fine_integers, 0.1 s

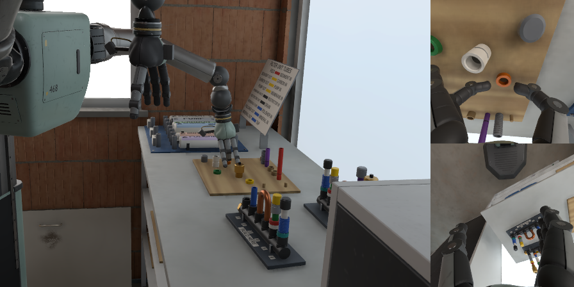R 361 -66 361, 0 0 -100, 0 100 0, 126, tips 0 -75 145, 23 74 147, 0 74 147, -23 74 147. L 425 664 25, 15 0 -99, -32 95 -5, 36, tips 0 28 129, 23 -102 129, 0 -26 130, -23 -102 129. Base. Camera 711 -1074 573, -18 95 -27, 98 20 4
36108,-6553,36052,-3,-31399,35,12610,0,-7531,14509,2303,7364,14674,0,7364,14674,-2303,7364,14674,42497,66356,2473,-4950,29502,-352,3639,0,2810,12881,2303,-10246,12919,0,-2599,13027,-2303,-10207,12941,0,0,0

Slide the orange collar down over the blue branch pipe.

36124,-6548,36044,-2,-31398,36,12610,0,-7528,14510,2303,7360,14675,0,7360,14675,-2303,7360,14675,42578,66260,1125,-4929,29493,-352,3629,0,2783,12925,2303,-10303,12872,0,-2627,13037,-2303,-10206,12918,-10,-8,1
